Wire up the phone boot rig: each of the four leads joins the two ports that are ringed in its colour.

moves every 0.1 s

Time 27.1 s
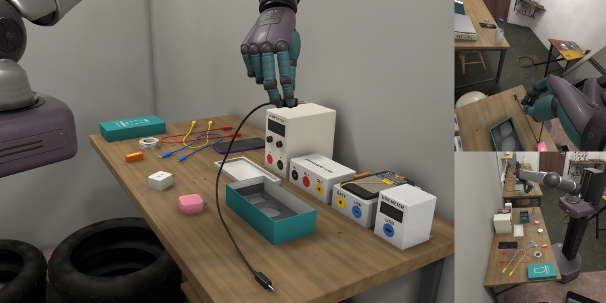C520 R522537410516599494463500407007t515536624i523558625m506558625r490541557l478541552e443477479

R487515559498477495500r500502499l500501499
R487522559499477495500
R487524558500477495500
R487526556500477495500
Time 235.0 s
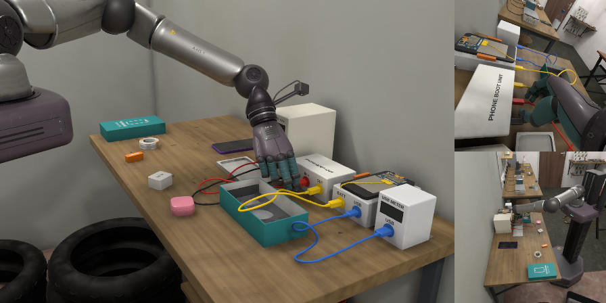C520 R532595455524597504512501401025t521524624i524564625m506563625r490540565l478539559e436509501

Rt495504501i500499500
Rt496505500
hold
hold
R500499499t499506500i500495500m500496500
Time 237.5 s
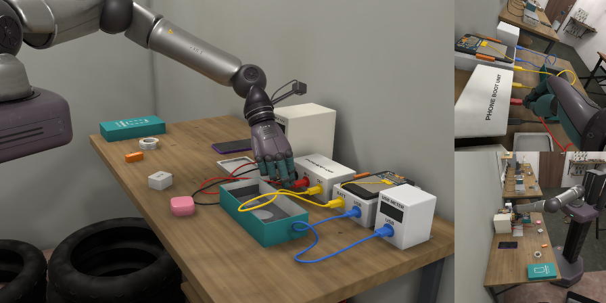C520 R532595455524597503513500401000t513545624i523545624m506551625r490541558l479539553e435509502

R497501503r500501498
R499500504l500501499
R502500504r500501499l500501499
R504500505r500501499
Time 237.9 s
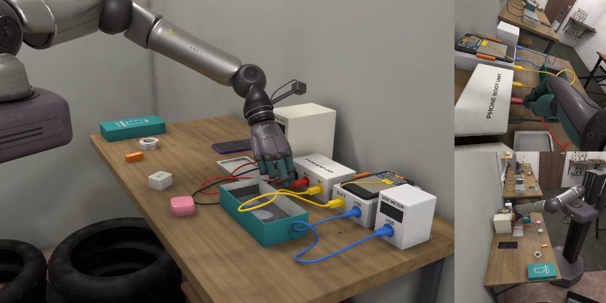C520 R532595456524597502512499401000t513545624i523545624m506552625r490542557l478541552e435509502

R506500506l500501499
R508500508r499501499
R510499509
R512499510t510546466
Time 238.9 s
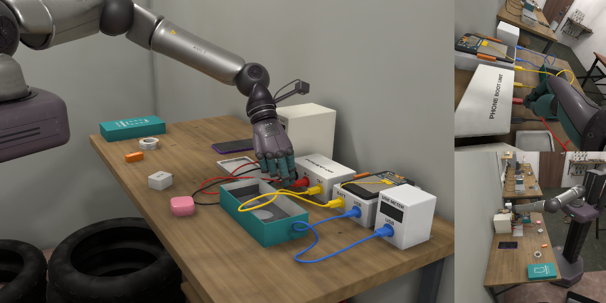C520 R532594456522597501511499401000t513546623i523546624m506552625r490543556l478541551e437510501

R505500504t508540474i495485491m499481488r500500501l500500501
R499499499t503505498i502512504m501509501r500499504l501499503
R497499498t502459504i504543505m501536504r500498508l501498507
Rt502441500i502557501m501549502r500499506l501499505
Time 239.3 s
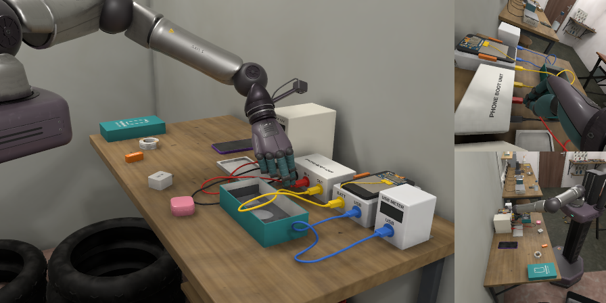C520 R532594457524597503513499401000t515543624i524554627m506562627r490541560l478540554e435509502

Rt501438496i503555496m500545498l500499503
R499500497t500456492i497540491m500526495r500500502l500500502
R497492502t499457490i497522493r500500502
R494480503t499455487i497517493m500502499
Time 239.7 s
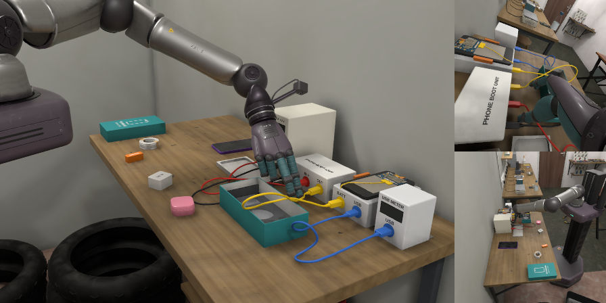C520 R532594453524597502512499401081t518512628i523608624m507607625r490541564l478539558e436508501

R490464501501498500500t498454484r500500502l501500501
R484453497501496500500t498455484i500501500m500499501r500499501e481464502
R474454480500494502500t498493497i501493503e480457499
R466462465500491503500t499512505i501491504e480454496
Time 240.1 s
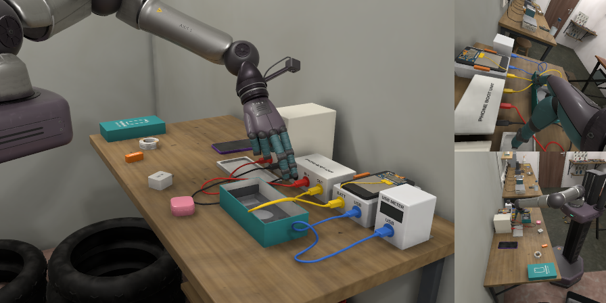C520 R527580452523597503516499401096t516476618i523613621m507607625r490540566l479539559e429497502

R459475456500489504500t499511505e485451491
R455485452499488505500t500510504
R453495452498488505500
R455502452498489504500
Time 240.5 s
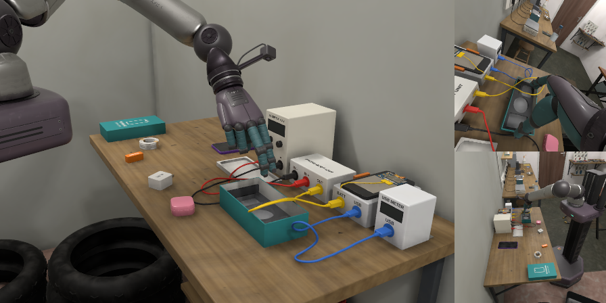C520 R512573436518598506530500405096t516487623i523606624m507607625r490540566l479539559e426479497

R460511458499491503500
R468517466499493503500
R479521477
R488521486
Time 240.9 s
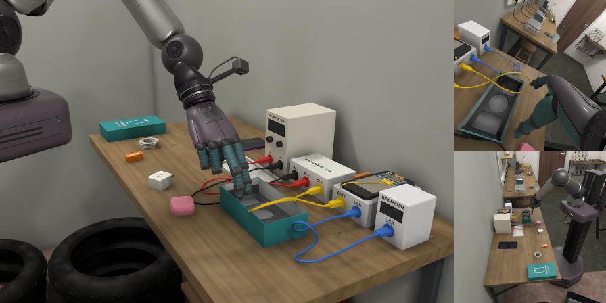C520 R500579423514599506539500408096t515488623i523606624m507607625r490540566l479539559e432469489

R495515493
R497508496500500500500
hold
R499500499
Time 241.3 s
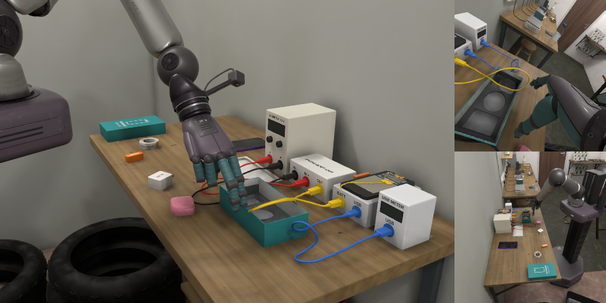C520 R499582422513599505539500408096t515488623i523606624m507607625r490540566l479539559e436469488

hold
R499500500t500505502i500492502m500494500
R497502504t500512502i500484502m500488500
R495506509i500485501m500489500
R493513513500501500500t499512500m500488500
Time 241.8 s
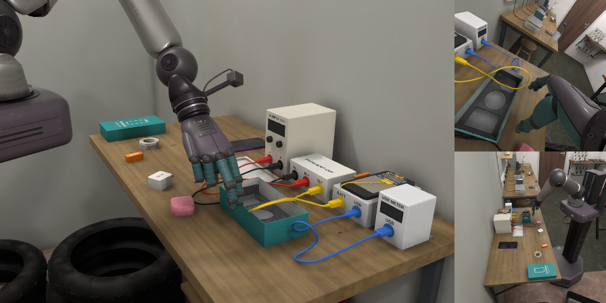C520 R498583423513599506539500408082t516498625i523592626m507597625r490540566l479539559e435470489

R493519515500502500500t500512501i500498500m500495500r500500499
R495524512t499501500i501500500m500496500r500500501
R498526508501502499500t500505500i500496500m500496500r501500500
R501525505t501523498i499487500m500487499r500500498l500500498
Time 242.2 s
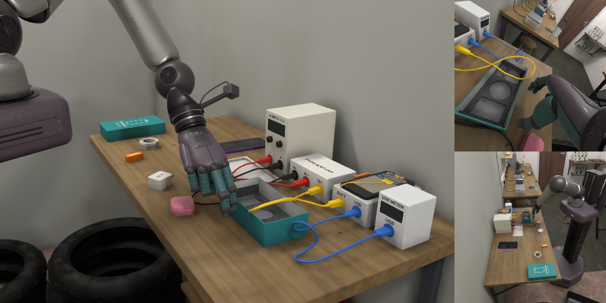C520 R496591428514599505537500407070t515505625i524589626m506590625r490540566l479539559e433478494

R502521503t500500499i500501500m500499500r500500501l500500501
R506513503500501500500m500503500r500500501l500500501
R510506504i501507499
R513501506
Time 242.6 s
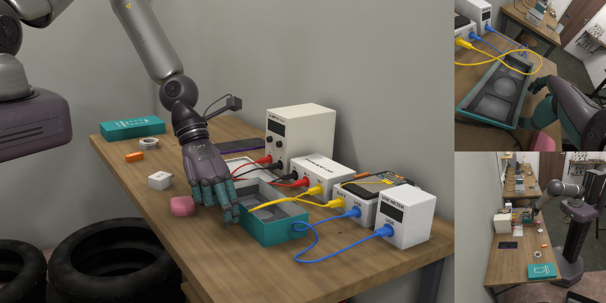C520 R498597429514599505536500407067t515507625i524589626m507588625r490540566l479539560e435483496

R514500506
R514500506t500499500
R515500506
R514500506
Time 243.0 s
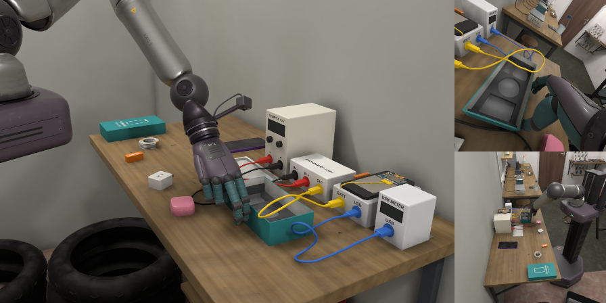C520 R503597432514599505536500407070t515504624i524589625m507589625r490540566l479539560e435487497

R513500506i500501501
hold
hold
R501500500
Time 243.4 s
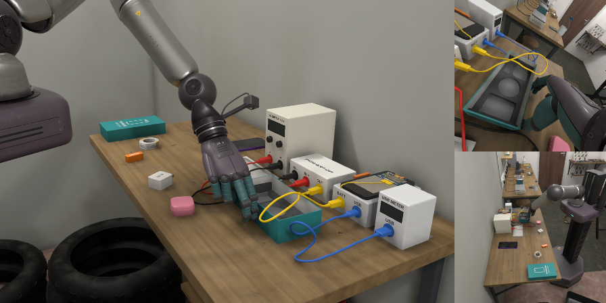C520 R506597434514599505536500407070t515504624i523590626m507589625r490540566l479539560e435489498

hold
hold
hold
R493496497i500499499
R486490495
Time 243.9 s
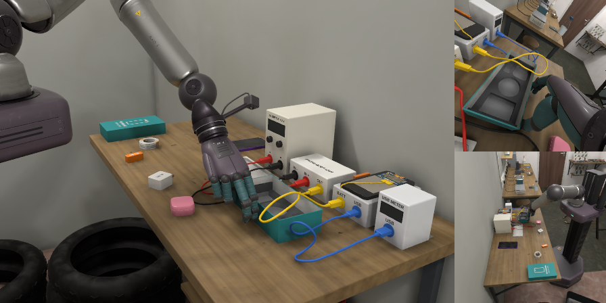C520 R506597434514599505536500407070t515504624i523589626m507589625r490540566l479539560e434488498

R481478494
R479467493
R481455493
R483448493
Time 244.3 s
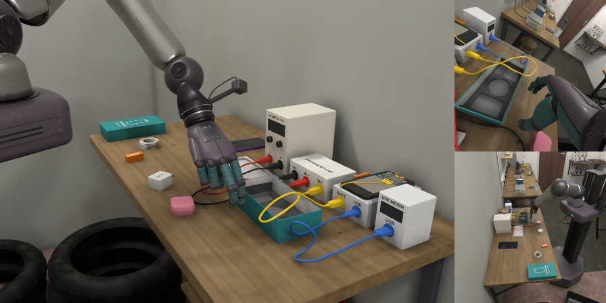C520 R500586432515599505536500407070t515504624i523589625m507589625r490540566l479539560e428479497

R486444494
R487444494
R489449495
R491455495
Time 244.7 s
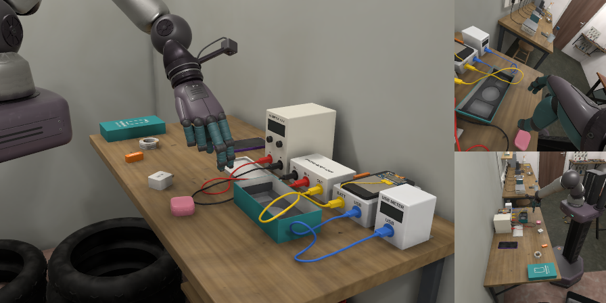C520 R495567430515599506536500407070t515504624i523589625m507589625r490540566l479539560e415467493

R493464496
R495472497
R497483498
hold
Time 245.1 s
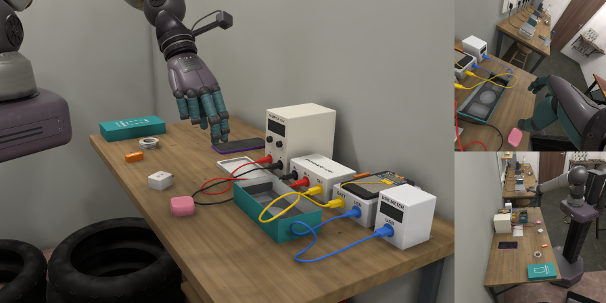C520 R493556429514599505536500407070t515504624i523589625m507589625r490540566l479539560e407463491

hold
hold
hold
hold
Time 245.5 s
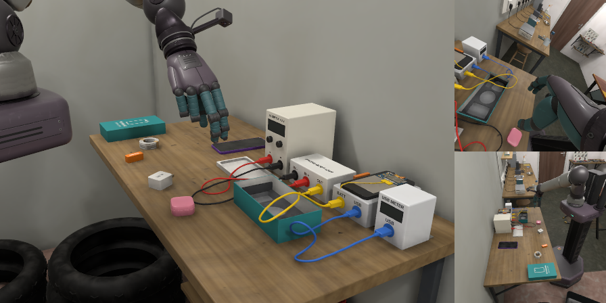C520 R493556429514599505536500407070t515504624i523589625m507589625r490540566l479539560e407463491

hold
hold
hold
hold
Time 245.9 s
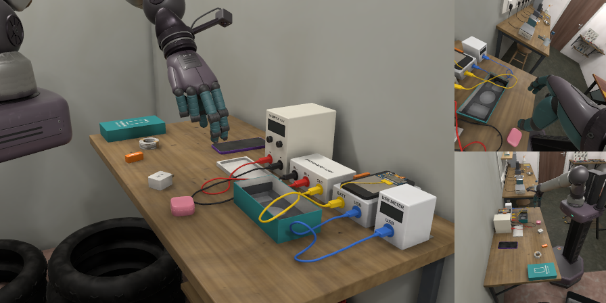C520 R493556429514599505536500407070t515504624i523589625m507589625r490540566l479539560e407463491

done
